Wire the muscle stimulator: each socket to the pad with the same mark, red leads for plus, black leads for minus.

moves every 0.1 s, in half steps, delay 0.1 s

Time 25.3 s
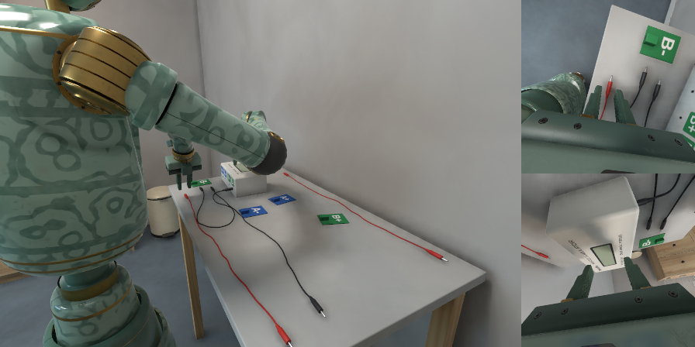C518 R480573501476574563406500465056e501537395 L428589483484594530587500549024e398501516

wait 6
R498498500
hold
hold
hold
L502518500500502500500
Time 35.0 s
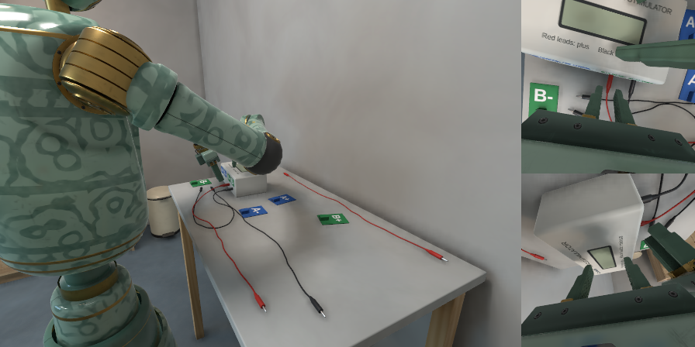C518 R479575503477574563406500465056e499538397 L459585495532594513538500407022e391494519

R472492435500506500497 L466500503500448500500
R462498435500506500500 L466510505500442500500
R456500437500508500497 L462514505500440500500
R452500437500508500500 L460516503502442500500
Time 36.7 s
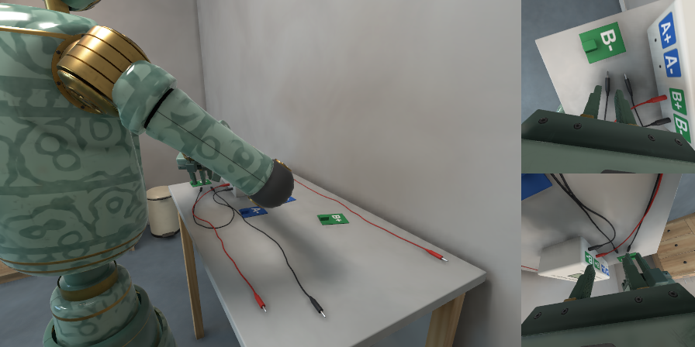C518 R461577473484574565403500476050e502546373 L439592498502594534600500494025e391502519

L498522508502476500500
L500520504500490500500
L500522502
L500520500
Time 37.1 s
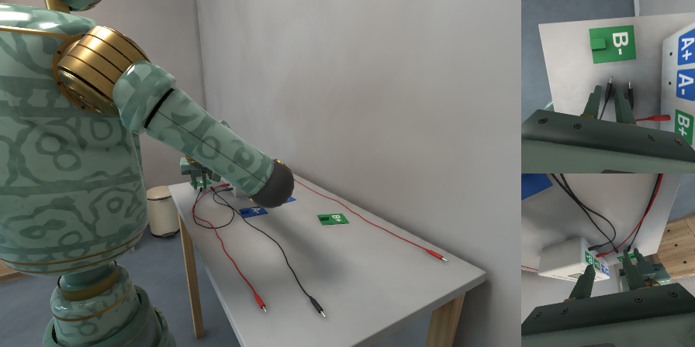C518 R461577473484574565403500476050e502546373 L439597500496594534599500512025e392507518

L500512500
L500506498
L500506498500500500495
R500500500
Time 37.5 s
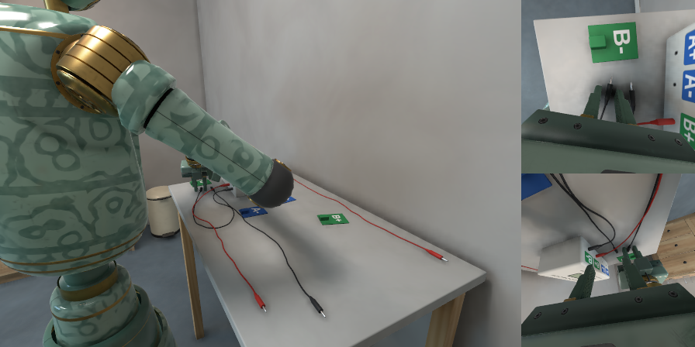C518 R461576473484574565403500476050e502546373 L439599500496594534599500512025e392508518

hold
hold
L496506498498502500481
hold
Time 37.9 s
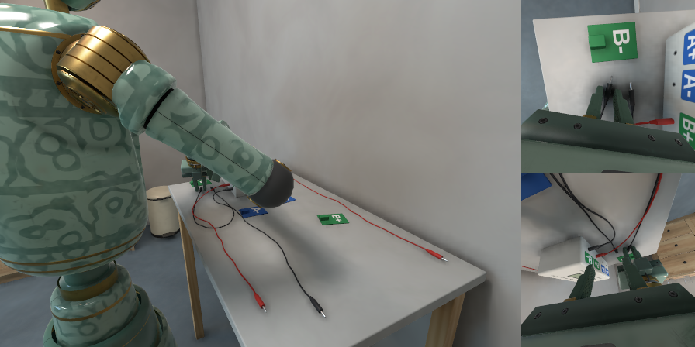C518 R461577473484574565403500476050e502546373 L440599500497594534599499512009e392508518

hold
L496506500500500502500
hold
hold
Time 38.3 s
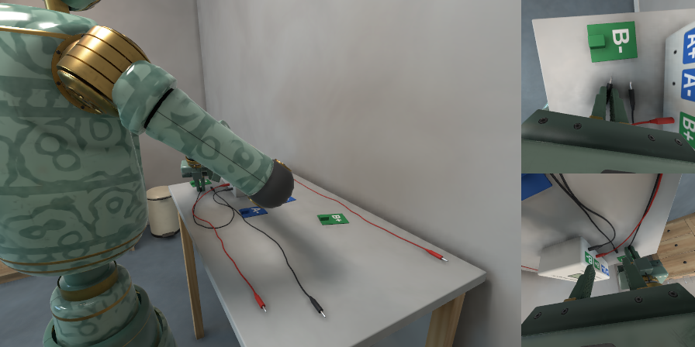C518 R461577473484574565403500476050e502546373 L440599500497594534599499512008e392508518

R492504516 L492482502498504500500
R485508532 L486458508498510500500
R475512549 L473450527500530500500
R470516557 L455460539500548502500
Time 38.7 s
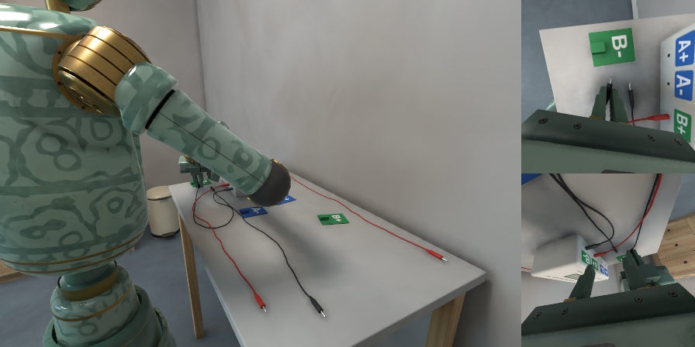C518 R459578478484574565403500476050e501547376 L438593501499594534600499506009e390505519

R468516563e474500565 L449474542500556502500
R468516565e474494567 L451484539500558500500
R470518565 L455490537500558500500
R470518565 L455492535500556500500e398492511
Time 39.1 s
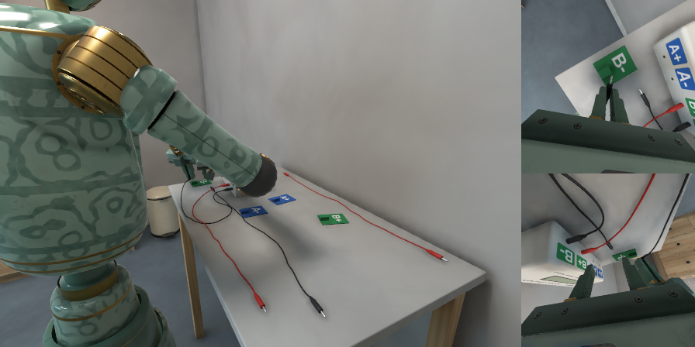C518 R453582491484574565403500476050e495547389 L428588510512594532594499466009e374496525

R468518565e460496561 L455492535500556500500e384510503
R466518565e466482563 L453494537500558500500e376522494
R468518563e466478561 L451500537500558500500e379524484
R472520557e468476557 L451506537500556500500e393518477
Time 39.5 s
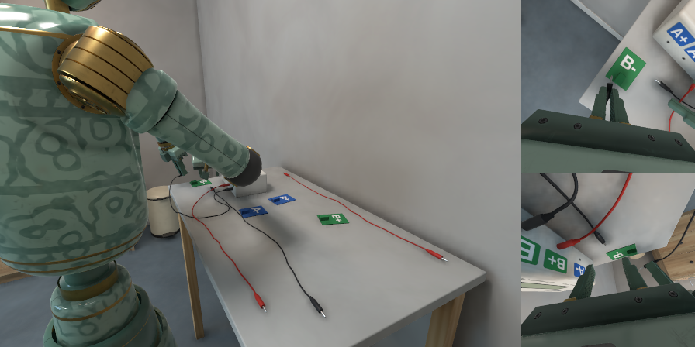C518 R446586505484574565403500476050e487546402 L419587518524594524572499431009e351497526

R479516545 L453512535500552500500
R485512532 L461514531500544500500
R493506518 L477510519502526500500
hold
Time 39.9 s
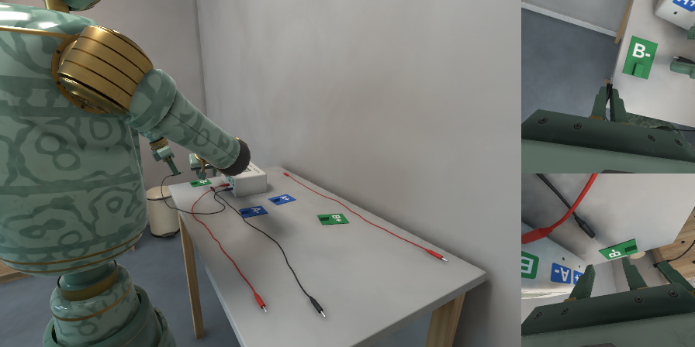C518 R442589514484574565403500476050e481543411 L410590525531594515545499411009e333499521

L498500500
hold
R498500502 L502502494
R493506520e487488520 L511510476498500502500
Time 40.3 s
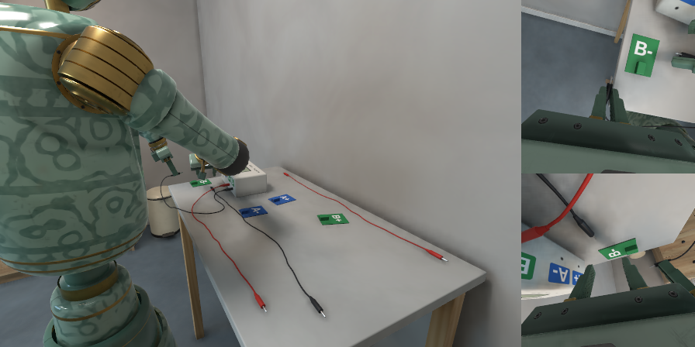C518 R442589514484574565403500476050e480542412 L409590525531594515544500410009e331499521

R487512538e471478539 L521520453
R485518548498502500500e455478545 L528526441e538530511
R485524546e449480542 L528528441e540536509
R491530528500500500500e461488529 L527524463
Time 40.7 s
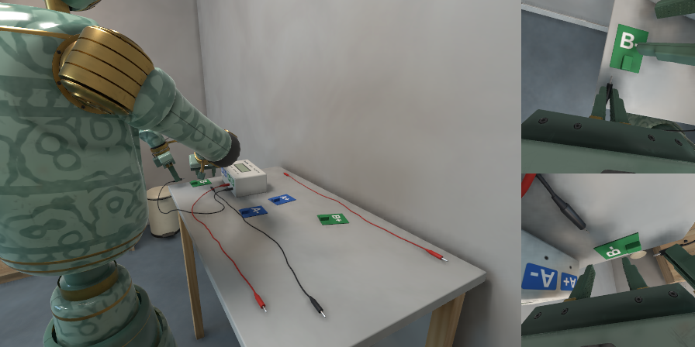C518 R439592522484575565403500477050e474539418 L414595516530594514544500410009e337502523

R496532510e476498511 L526518489
R502530500 L520510503
R500524498 L514502506
L516500508
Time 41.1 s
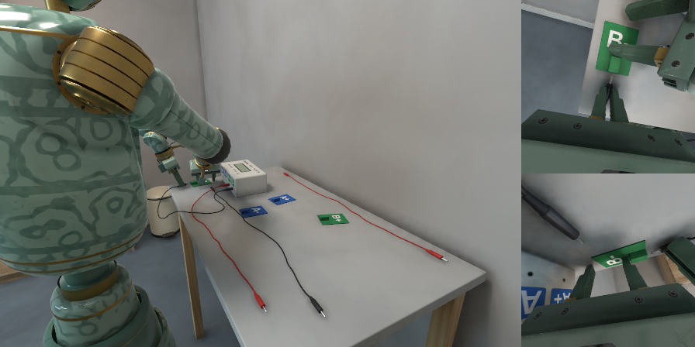C518 R439598525484574565403500476049e468538422 L419598513530594514544499410009e344506524

R500512498 L516500510
L512500508
hold
R498512498 L508498504
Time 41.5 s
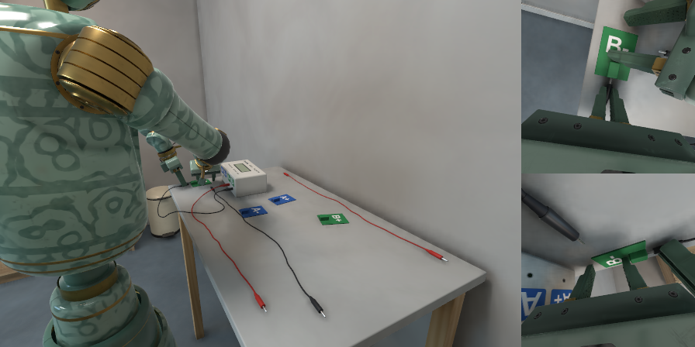C518 R439598525484574566403500476049e468538422 L420598514530594514544499410009e346506524

hold
L508498504502500498500
L512498506
R496512496 L516498510502500496500
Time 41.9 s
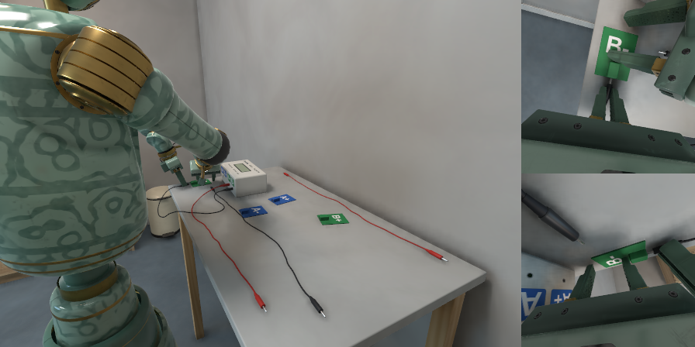C518 R439598525484574566403500476049e468539422 L420598514529595514544500410009e347506524

R494512496 L520498511
R492512496 L522498511502502494500
R492512496 L528498513504502492500
L528498515
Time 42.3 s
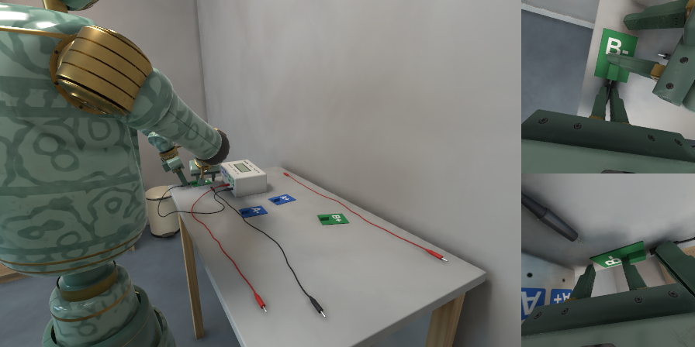C518 R438598524485574566403500477048e468539422 L421598514529595514544499410009e348506525

R490514496 L528498515
hold
hold
hold
R494514496 L512496506504502494500
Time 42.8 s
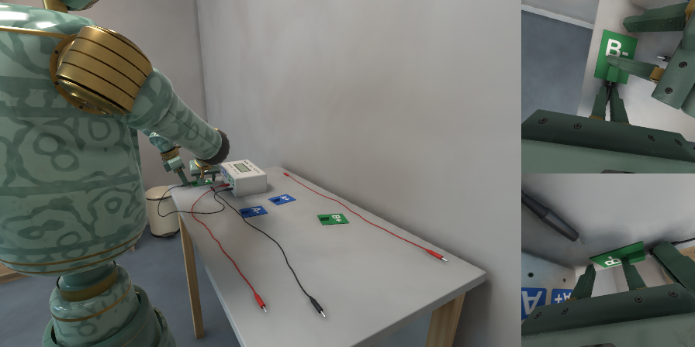C518 R439598524485574566403501477048e468539421 L422598515529595514544500410009e349506525

R498514498 L502496500502502498500
L500494498
hold
hold
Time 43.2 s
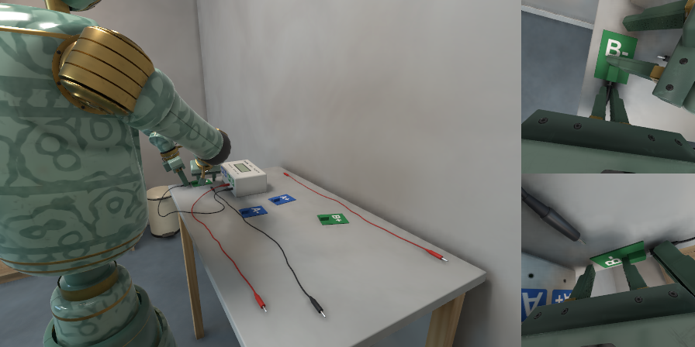C518 R439598525483574565403499476049e468539421 L422598515529595515544500410009e348506525

hold
hold
L500498498500500498510
L500498498500500498507
L498500498502500496500
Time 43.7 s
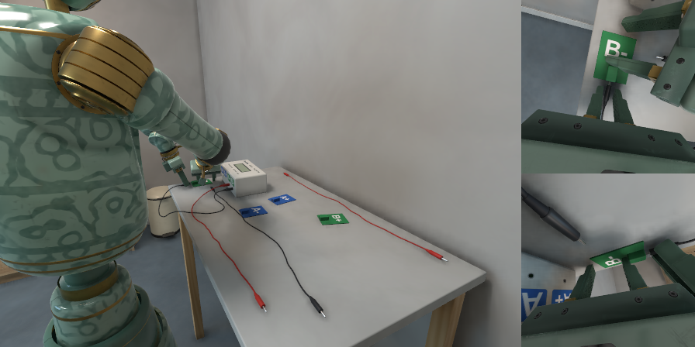C518 R439598525483574565403499476049e468539421 L423598514530594515544500410019e348506525

L496502500504502492500
L496502500504502490500
L496500500504500492500
hold
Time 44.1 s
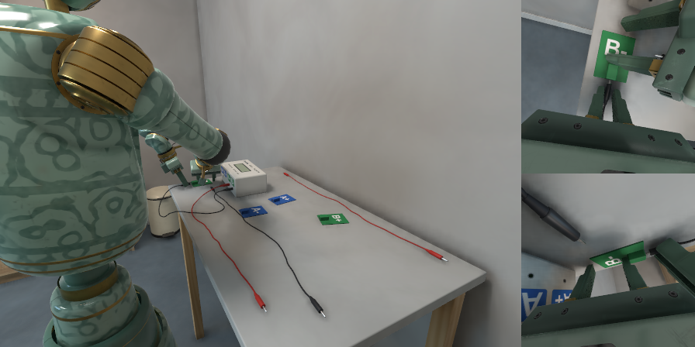C518 R439598525484574566403499476049e468539421 L422598514534593516543500410016e346507524

L498500500
L498500500500500498500
hold
L500500500
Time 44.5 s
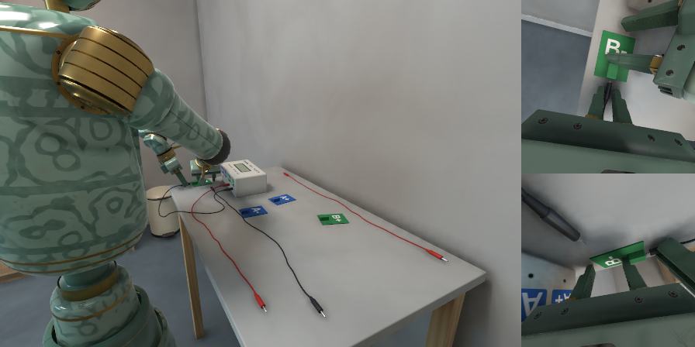C518 R439598525483574566403499476049e468539422 L422598514536592517544500410016e344507524

hold
hold
L500500502
L502502502
hold
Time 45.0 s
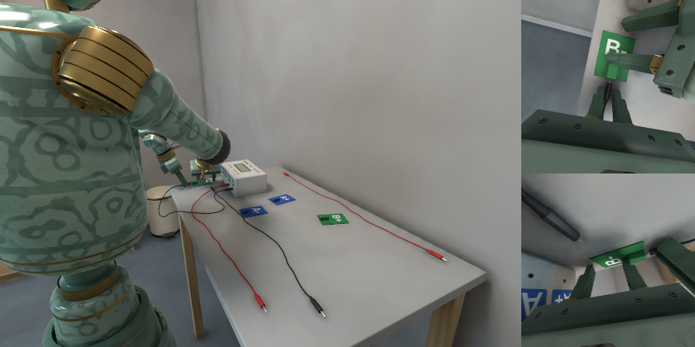C518 R439598525484574566403499476049e468539421 L422598514536592517544500410016e344508524

hold
hold
L498500502500500500497
hold
hold
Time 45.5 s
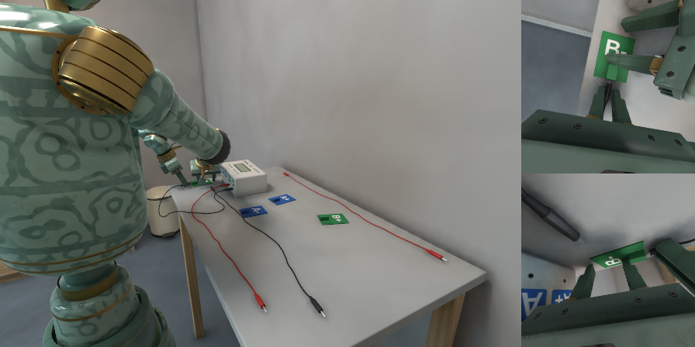C518 R439598525484574566403499476049e468539421 L422598514536592517544500410013e344508524

L500500502500500500487
hold
hold
hold
L500498500496500508500
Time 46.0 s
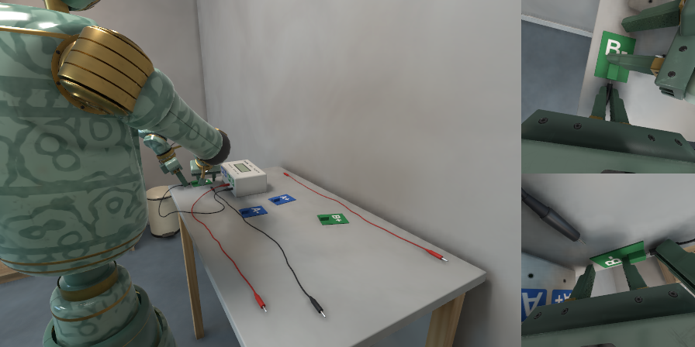C518 R439598525484574566403499476049e468539422 L422598514536592517544500410009e344508524

L502496500492500516500
L502496500494500512500
hold
R498512498
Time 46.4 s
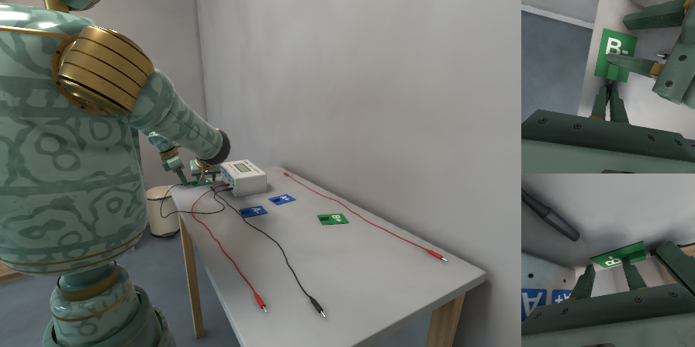C518 R439598525484574566403499476049e468539422 L422598514529595514544500410009e348506525

hold
hold
R496512496 L506500502
L512500506500500498500
R494512496 L518500507
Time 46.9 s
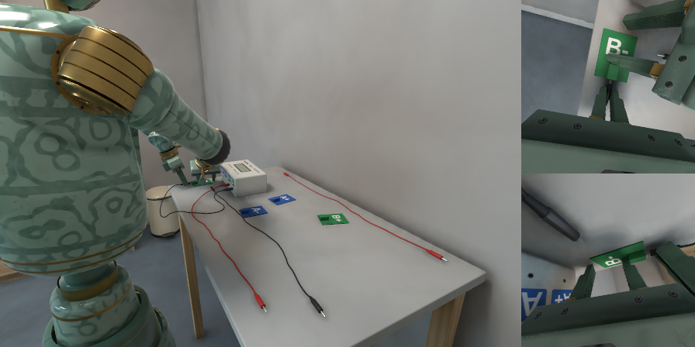C518 R439598525484574566403500476049e468539421 L422598514529595514544500410009e348506525

L522500511502500496500
R492512496 L526500513
L528500515504502494500
R490512494 L528498513
